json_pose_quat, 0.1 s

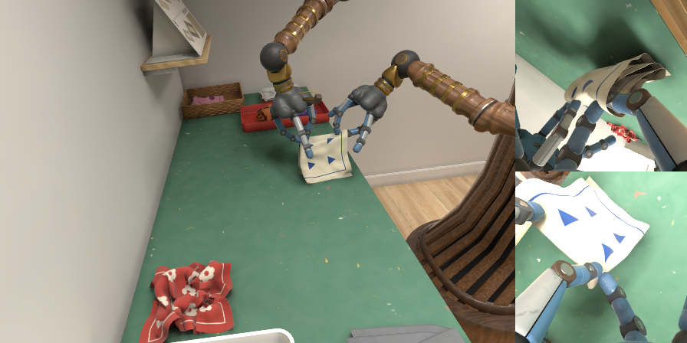R 707 -83 126, -25 -1 -97, 97 2 -25, 0, tips 0 -11 179, 140 0 161, 0 7 175, -141 0 161. L 580 -85 127, 70 2 -71, -71 -1 -70, 0, tips 0 11 179, 139 0 161, 1 -7 175, -140 0 160. Base. Camera 869 934 644, 0 -85 -52, -99 7 -10
{"right": {"position": [0.707, -0.083, 0.126], "rotation": [0.089, -0.694, -0.709, 0.092], "gripper": 0.000, "thumb": [0.000, -0.011, 0.179], "index": [0.140, 0.000, 0.161], "middle": [0.000, 0.007, 0.175], "ring": [-0.141, 0.000, 0.161]}, "left": {"position": [0.580, -0.085, 0.127], "rotation": [0.273, -0.661, 0.647, -0.264], "gripper": 0.000, "thumb": [0.000, 0.011, 0.179], "index": [0.139, 0.000, 0.161], "middle": [0.001, -0.007, 0.175], "ring": [-0.140, 0.000, 0.160]}, "base": [0.000, 0.000, 0.000]}

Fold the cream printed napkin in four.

{"right": {"position": [0.708, -0.108, 0.119], "rotation": [0.089, -0.694, -0.708, 0.093], "thumb": [0.000, -0.005, 0.176], "index": [0.141, 0.000, 0.160], "middle": [0.000, 0.000, 0.171], "ring": [-0.140, 0.000, 0.161]}, "left": {"position": [0.580, -0.111, 0.119], "rotation": [0.273, -0.660, 0.647, -0.268], "thumb": [0.000, 0.005, 0.176], "index": [0.140, 0.000, 0.160], "middle": [0.000, 0.003, 0.168]}}
